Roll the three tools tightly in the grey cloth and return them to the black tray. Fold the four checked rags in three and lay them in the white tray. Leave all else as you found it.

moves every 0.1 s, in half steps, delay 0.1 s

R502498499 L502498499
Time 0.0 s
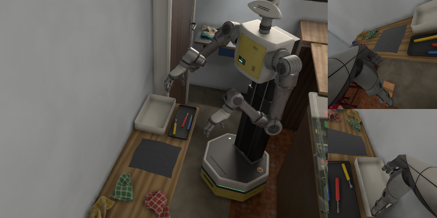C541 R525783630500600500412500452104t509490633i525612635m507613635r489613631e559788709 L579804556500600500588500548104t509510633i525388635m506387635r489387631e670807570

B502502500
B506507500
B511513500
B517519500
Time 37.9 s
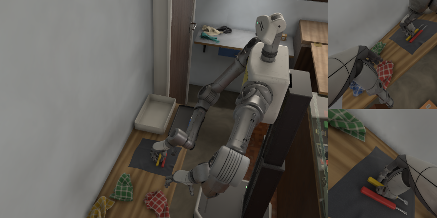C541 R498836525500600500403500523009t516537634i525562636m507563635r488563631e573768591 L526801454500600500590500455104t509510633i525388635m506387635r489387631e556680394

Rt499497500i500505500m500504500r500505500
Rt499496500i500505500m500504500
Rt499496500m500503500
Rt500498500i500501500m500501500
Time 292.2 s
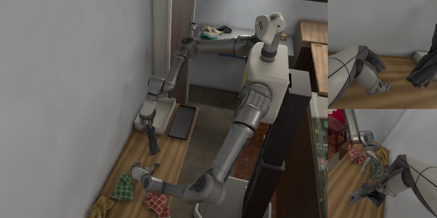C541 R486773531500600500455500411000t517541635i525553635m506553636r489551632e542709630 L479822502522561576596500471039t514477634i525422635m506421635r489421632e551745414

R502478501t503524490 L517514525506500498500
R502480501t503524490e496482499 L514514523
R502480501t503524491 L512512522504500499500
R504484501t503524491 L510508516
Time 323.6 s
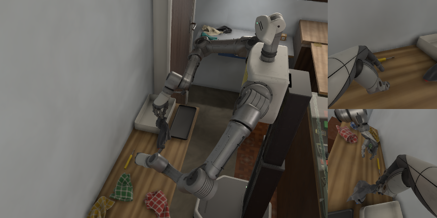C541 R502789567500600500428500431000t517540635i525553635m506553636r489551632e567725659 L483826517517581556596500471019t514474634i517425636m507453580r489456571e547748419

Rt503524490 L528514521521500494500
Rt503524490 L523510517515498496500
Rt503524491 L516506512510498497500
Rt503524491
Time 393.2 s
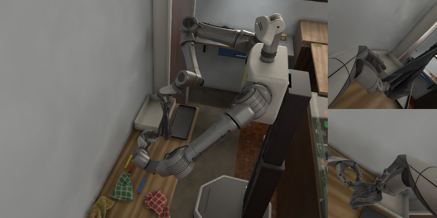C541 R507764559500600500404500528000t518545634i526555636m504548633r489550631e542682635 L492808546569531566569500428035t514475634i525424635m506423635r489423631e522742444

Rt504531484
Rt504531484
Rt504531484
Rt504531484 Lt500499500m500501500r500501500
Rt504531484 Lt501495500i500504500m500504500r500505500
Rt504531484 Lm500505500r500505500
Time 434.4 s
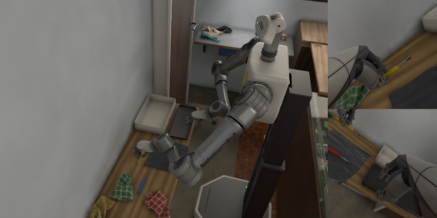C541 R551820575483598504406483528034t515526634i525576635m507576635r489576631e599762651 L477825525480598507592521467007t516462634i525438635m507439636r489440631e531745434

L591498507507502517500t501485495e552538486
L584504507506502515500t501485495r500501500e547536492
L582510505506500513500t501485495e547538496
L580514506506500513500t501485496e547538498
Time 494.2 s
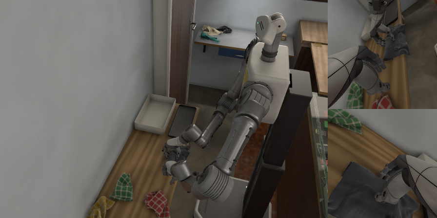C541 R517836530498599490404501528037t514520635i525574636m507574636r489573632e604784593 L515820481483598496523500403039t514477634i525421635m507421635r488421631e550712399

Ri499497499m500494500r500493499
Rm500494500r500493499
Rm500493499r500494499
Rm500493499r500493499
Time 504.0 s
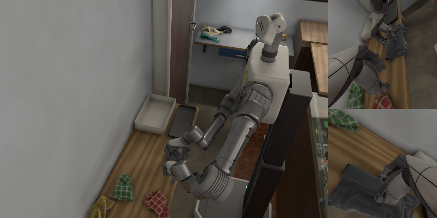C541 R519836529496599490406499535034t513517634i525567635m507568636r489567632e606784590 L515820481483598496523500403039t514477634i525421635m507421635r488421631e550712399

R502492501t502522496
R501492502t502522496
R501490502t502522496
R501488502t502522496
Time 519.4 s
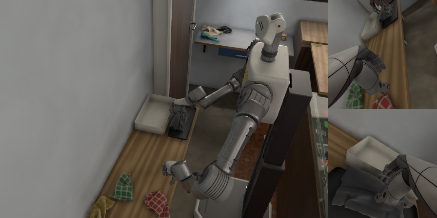C541 R526825608487599493406490532034t513518634i525567635m507568636r489567632e636775643 L515820481483598496523500403039t514477634i525421635m507421635r488421631e550713399

R502482501509500535500t502522496
R502482501509500535500t502522496
R504482501509500535500t502522496
R502482501509500533500t502522496e542514454
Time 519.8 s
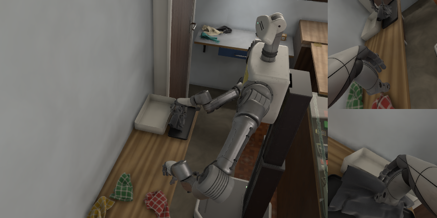C541 R525821608464593500411465530034t513518634i525567635m507568636r489567632e647778636 L515820481483598496523500403039t514477634i525421635m507421635r488421631e550713399

R502486499508500529500t502522496e534512458
R502490499506500523500t502522496e525510462
R502494501505500517500t502522496
R502496501503500510500t502522496
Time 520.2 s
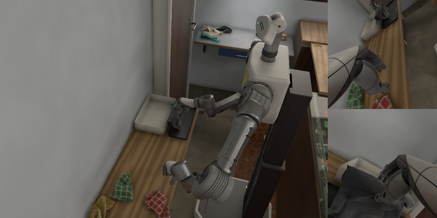C541 R525817608445583506420446527034t513518634i525567635m507568636r489567632e655780627 L515820481483598496523500403039t514477634i525421635m507421635r488421631e550713399

Rt502522496
Rt502522496
Rt502522496
Rt502522496
Rt502522496
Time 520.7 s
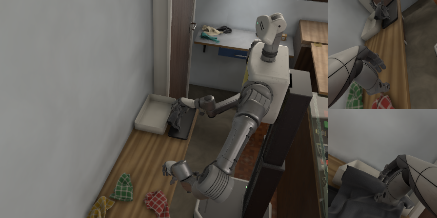C541 R524816608442581507423442526034t513518634i525567635m507568636r489567632e656781625 L515820481483598496523500403039t514477634i525421635m507421635r488421631e550713399

Rt502522496
Rt502522496
Rt502522496
Rt502522496
Rt502522496
Rt502522496
Rt502522496
Rt502522496
Rt502522496
Rt502522496
Rt502522496
Rt502522496
Rt502522496
Rt502522496
Rt502522496
Rt502522496
Rt502522496
Rt502522496
Rt502522496
Rt502522496
Rt502522496
Rt502522496
Rt502522496
Rt502522496
Rt502522496
Rt502522496
Rt502522496
Rt502522496
Rt502522496
Rt502522496
Rt502522496
Rt502522496
Rt502522496
Rt502522496
Rt502522496
Rt502522496
Rt502522496
Rt502522496
Rt502522496
Rt502522496
Rt502522496
Rt502522496
Rt502522496
Rt502522496
Rt502522496
Rt502522496
Rt502522496
Rt502522496
Rt502522496
Rt502522496
Rt502522496
Rt502522496
Rt502522496
Rt502522496
Rt502522496
Rt502522496
Rt502522496
Rt502522496
Rt502522496
Rt502522496
Rt502522496
Rt502522496
Rt502522496
Rt502522496
Rt502522496
Rt502522496
Rt502522496
Rt502522496
Rt502522496
Rt502522496
Rt502522496
Rt502522496
Rt502522496
R501498502501500504500t502522496
R499496502503500510500t502522496
R497494503504500514500t502522496
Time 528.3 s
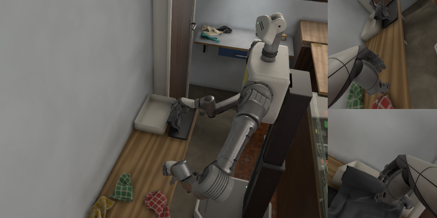C541 R524816608440580507424441526034t513518634i525567635m507568636r489567632e656781624 L515820481483598496523500403039t514477634i525421635m507421635r488421631e550713399

R495492503505500517500t502522496
R491492506505500519500t502522496
R491494504506500521500t502522496
R491494504505498519500t502522496
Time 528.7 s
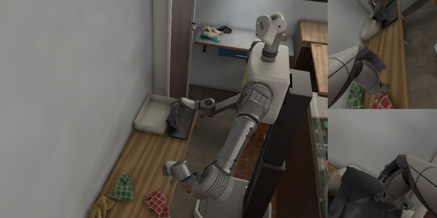C541 R522814609430571511433430524034t513518634i525567635m507568636r489567632e656781623 L515820481483598496523500403039t514477634i525421635m507421635r488421631e550713399

R495494503502498516500t502522496
R497494503501500510500t502522496
R501496502501500504500t502522496
Rt502522496
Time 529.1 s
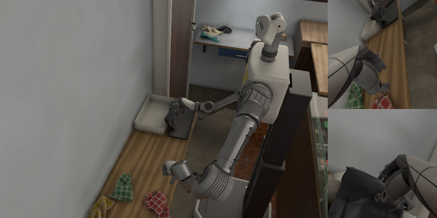C541 R520813609423563512440423522034t513518634i525567635m507568636r489567632e652780629 L515820481483598496523500403039t514477634i525421635m507421635r488421631e550713399

Rt502522496
Rt502522496
Rt502522496
Rt502522496
R502500501t502522496
R506502500t502522496
R508506500t502522496
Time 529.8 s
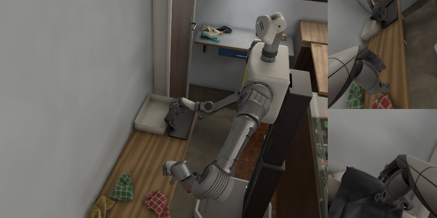C541 R520813609424563512440423522034t513518634i525567635m507568636r489567632e652780629 L515820481483598496523500403039t514477634i525421635m507421635r488421631e550713399

R510508499t502522496
R512510499t502522496
R514512498t502522496
R514512496t502522496
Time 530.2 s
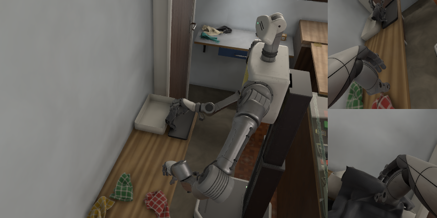C541 R522815609424563512440423522034t513518634i525567635m507568636r489567632e653779629 L515820481483598496523500403039t514477634i525421635m507421635r488421631e550713399

R514510496t502522496
R514512498t502522496
R514512498t502522496
R516512498499500496500t502522496
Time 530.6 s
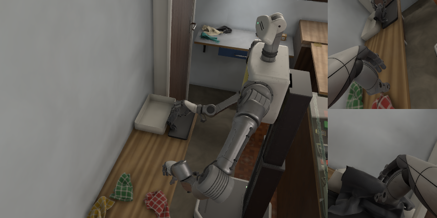C541 R524818608423563512440423522034t513518634i525567635m507568636r489567632e654779630 L515820481483598496523500403039t514477634i525421635m507421635r488421631e550713399

R516512498498500494500t502522496
R516512498498500492500t502522496
R518512497498500492500t502522496
R515510496496500491500t502522496
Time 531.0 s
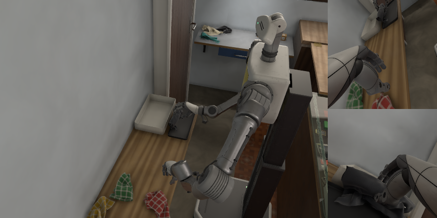C541 R527821607426566512437426522034t513518634i525567635m507568636r489567632e656779629 L515820481483598496523500403039t514477634i525421635m507421635r488421631e550713399

R515510496496500491500t502522496
R516510498497500488500t502522496
R516510498496500486500t502522496
R515512496496500485500t502522496e522506465
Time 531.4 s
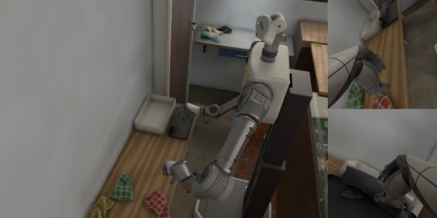C541 R531824606431572510431431524034t513518634i525567635m507568636r489567632e659779626 L515820481483598496523500403039t514477634i525421635m507421635r488421631e550713399

R514510498495500483500t502522496
R514510496495500481500t502522496
R514508496495500481500t502522496
R512508499495500483500t502522496
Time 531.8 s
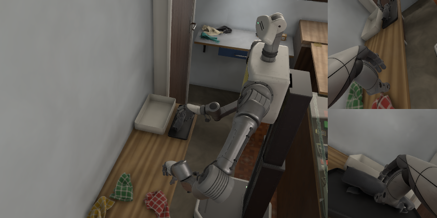C541 R534827605442581506423442526034t513518634i525567635m507568636r489567632e664780618 L515820481483598496523500403039t514477634i525421635m507421635r488421631e550713399

R508506500496502486500t502522496
R506504500497500490500t502522496
Rt502522496
Rt502522496
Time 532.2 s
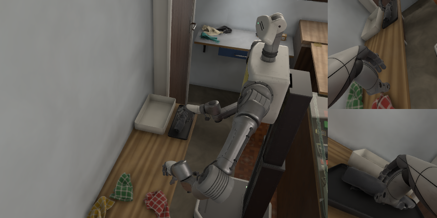C541 R536829605451587503417452528034t513518634i525567635m507568636r489567632e664781617 L515820481483598496523500403039t514477634i525421635m507421635r488421631e550713399

R504498499500502500500t502522496
Rt502522496
R502500501t502522496
Rt502522496
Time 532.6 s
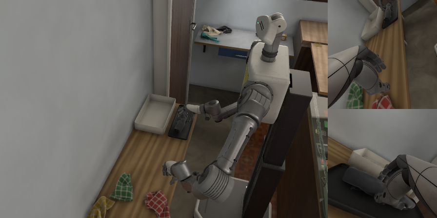C541 R536829605451587504417452528034t513518634i525567635m507568636r489567632e664781617 L515820481483598496523500403039t514477634i525421635m507421635r488421631e550713399

Rt502522496
Rt502522496
Rt502522496
Rt502522496
Rt502522496
Rt502522496
Rt502522496
Rt502522496
Rt502522496
Rt502522496
Rt502522496
Rt502522496
Rt502522496
Rt502522496
Rt502522496
Rt502522496
Rt502522496
R501498502498500494500t502522496
R499502502497500488500t502522496
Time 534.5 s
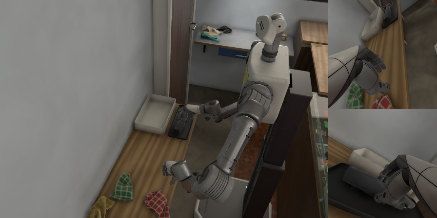C541 R536829605451587504417452528034t513517634i525567635m507568636r489567632e664781617 L515820481483598496523500403039t514477634i525421635m507421635r488421631e550713399

R499504502495500483500t502522496
R498506501492500479500t502522496
R499508502494500477500t502522496
R497506503493500475500t502522496
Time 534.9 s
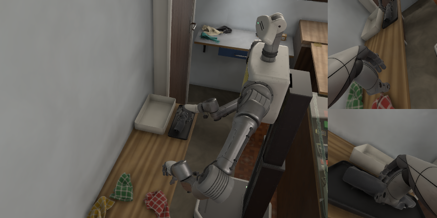C541 R536831605462592500412464530034t513517634i525567635m507568636r489567632e659780624 L515820481483598496523500403039t514477634i525421635m507421635r488421631e550713399

R497504503493500473500t502522496
R497506503493500473500t502522496
R495506503493500473500t502522496
R495506503493500473500t502522496
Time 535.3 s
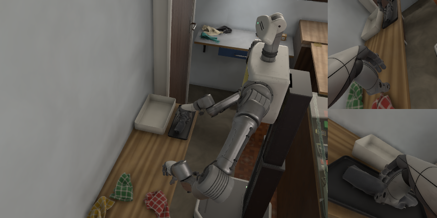C541 R535833605481598495407483532034t513518634i525567635m507568636r489567632e650779632 L515820481483598496523500403039t514477634i525421635m507421635r488421631e550713399

R497506503494500477500t502522496
R496502501495500483500t502522496e461492523
R500500500497500488500t502522496
Rt502522496
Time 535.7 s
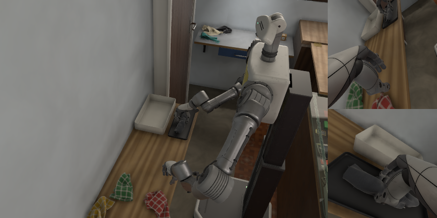C541 R535835605497599490405501532034t513518634i525567635m507568636r489567632e641777638 L515820481483598496523500403039t514477634i525421635m507421635r488421631e550713399

R502500501t502522496
Rt502522496
Rt502522496
Rt502522496
Rt502522496
Rt502517497i499496498m500498498r500502500
Rt501507499i500508500m500508499r500510500
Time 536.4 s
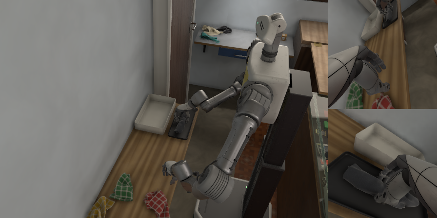C541 R535835605499599489405503532034t513517634i525567635m507568636r489567632e640777639 L515820481483598496523500403039t514477634i525421635m507421635r488421631e550713399

Rt500499500i500517500m500514499r500515500
R502500501t499496500i500516500m500515500
Ri500511500r500510499
Ri500504500
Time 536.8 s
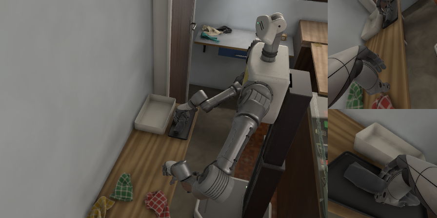C541 R535835605500599490405503532048t513518634i525582635m507582635r489581632e640777639 L515820481483598496523500403039t514477634i525421635m507421635r488421631e550713399

Ri500501500m500501500
hold
hold
R504498501t500501500
R506498500
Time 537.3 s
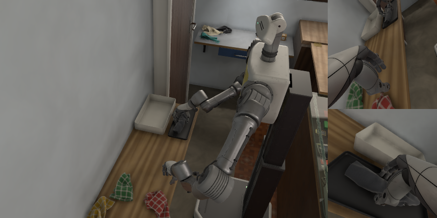C541 R535835605499599490405503532054t513515634i525586635m507586635r489587631e640777639 L515820481483598496523500403039t514477634i525421635m507421635r488421631e550713399

R508498500
R508498500
R508498500
hold
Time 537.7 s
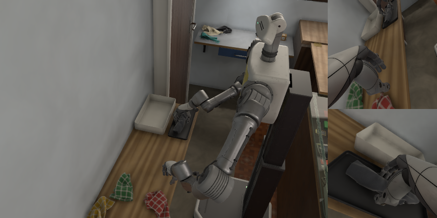C541 R536835605499599490405503532053t513516634i525586635m507586635r489587631e641777638 L515820481483598496523500403039t514477634i525421635m507421635r488421631e550713399

hold
hold
R502490499
R502482499
R502474501
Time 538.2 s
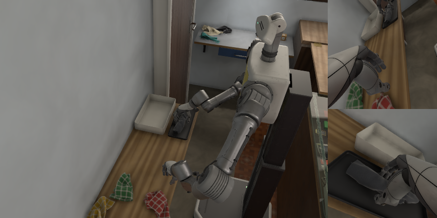C541 R536834605499599490405503532053t513516634i525586635m507586635r489587631e641777639 L515820481483598496523500403039t514477634i525421635m507421635r488421631e550713399

R502468501
R502464499
R504462499
R507456496
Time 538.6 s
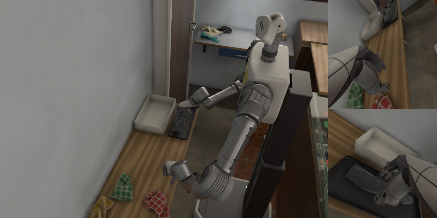C541 R537826604499599490405503532053t513516634i525586635m507586635r489587631e641776640 L515820481483598496523500403039t514477634i525421635m507421635r488421631e550713399

R510448491502500501500
R515444486504498501500
R518444481504498501500e492498502
R514452484504500501500e490500501
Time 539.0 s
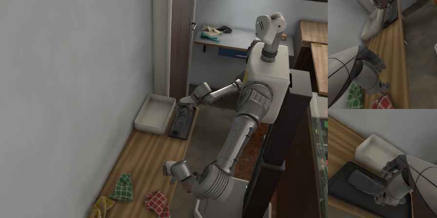C541 R538817602499600491405502532053t513516634i525586635m507586635r489587631e641776641 L515820481483598496523500403039t514477634i525421635m507421635r488421631e550713399

R511464487e491502498
R508480492e493502498
hold
hold
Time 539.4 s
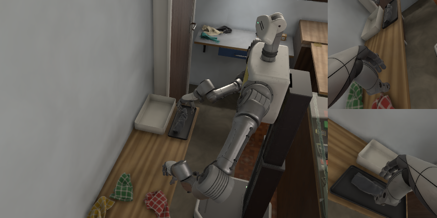C541 R541809599498600493405500532053t513516634i525586635m507586635r489587631e640776640 L515820481483598496523500403039t514477634i525421635m507421635r488421631e550713399

hold
R496494486501496502500t501503500i500497500m500496500r500497500 L489492499500492500500
R490490472501494502500t501505500i500495500m500495500r500495500 L476484494501482498500
R485488458500490500500i500495500m500495500 L463480491501474496500
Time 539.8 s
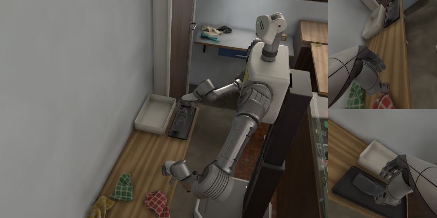C541 R540808597498600493405500530050t513518634i525584635m507584635r489585631e639776640 L513819481483598496527500404039t514477634i525421635m507421635r488421631e550712399

R480486449500488500500t501504500i500495500m500496500r500496500 L456478489501470496500
R477484444500488500500i500498500m500499500r500497500 L449478487501466496500
R478484440500486500500t500508499i499496499m500498499e445508479 L445478486501464498500
R477486436500484500500t500501500i500499500m500499500 L443478486501462498500
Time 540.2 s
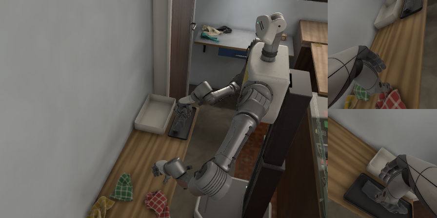C541 R535805586499600494402500522040t514523634i525579635m507580635r489580631e631779635 L502815478489599494549500413039t514477634i525421635m507421635r488421631e547709399

R475488436498484501500t500502500i500498500m500498500 L443480486503462497500
R475490438498486501500t499497501i500501501m500500501 L443484486503464497500
R476492440500486500500i500501500 L443488486503466497500
R476496440499486502500 L442494484502468499500
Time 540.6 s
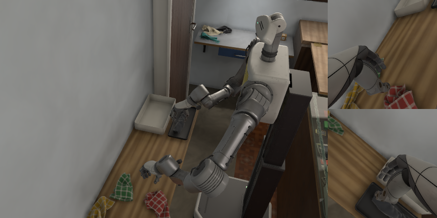C541 R529803572499600493401500510038t514524634i525578636m507578636r489579631e619780629 L489812475494600494572500430039t514477634i525421635m507421635r488421631e545707401

R474498441497484503500e455498477 L442500482502468499500
R471500437495484503500e453496479 L439502481504468501500
R470502433495484503500 L433502481505468503500e482518517
R468502434493484506500 L432506479505468505500e484520517
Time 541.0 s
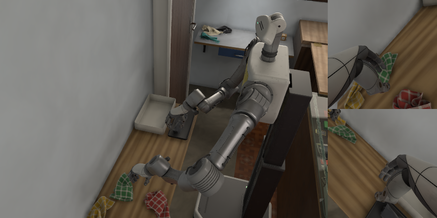C541 R522803558499600492400499499040t514523634i525578635m507579636r489579631e609780623 L475812471497600496586501450039t514477634i525421635m507421635r488421631e542709403

R468502434491482506500 L434508478505466505500e486528518
R471504437491482506500 L437508479505468505500
R473504443491484506500 L440506483505472505500
R477504450493486504500 L448506483503474505500
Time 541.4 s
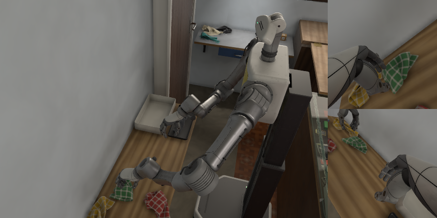C541 R514804543496599487401494486040t514523634i525578635m507579636r489579631e600779617 L460815466495600500596504472039t514477634i525421635m507421635r488421631e538714407

R478502456493488504500 L455506485502478506500
R485502467493492504500 L466506490502484506500
R490500478495494503500 L478502494501488504500
R496500491 L491500498
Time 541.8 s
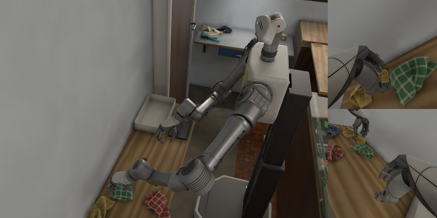C541 R509805534495598482403491478040t514523634i525578635m507579636r489579631e595779612 L450816463493600501599508487039t514477634i525421635m507421635r488421631e536719411

R502498499498498501500
R502498501
hold
Lt500497500i500501500m500502500r500501500
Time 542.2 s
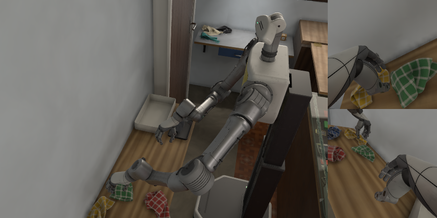C541 R509805533495598481403491476040t514523634i525578635m507579636r489579631e594778612 L450816463492600501599508489039t514477634i525421635m507421635r488421631e536720411

L497502503502498493500t501494500i500504500m500505500r500505500
L494506508506496484500i500504500m500505500
L491510513508494477500t501496500i500504500m500505500r500505500
L491512513509492473500t500499500i500501500m500501500
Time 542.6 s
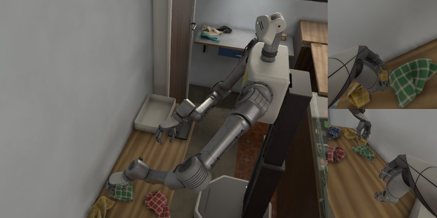C541 R509805533495598481403491476040t514523634i525578635m507579636r489579631e594778612 L449818464500600504600500491030t515472634i525425635m506426635r488426631e533719413

L489512513511492472500t500493498i499504499m500502499
L489512513511492472500t500499500i500502500m500501500e443466552
R504498501 L491514513510492475500t500496500i500502500m500502500e443470558
L492514510508492477500t500491498i500504499m500504499
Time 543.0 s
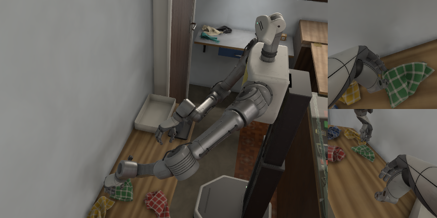C541 R509805533495598481403491477040t514523634i525578635m507579636r489579631e594778612 L447822467521597514598480496024t516468634i525428635m506428635r488428631e523713422

L496514507506492484500t500501500i500499500m500500499
L497512505502494491500t499505501i500499501m500498500
L501514504501498496500
L503514503499500498500m500499501
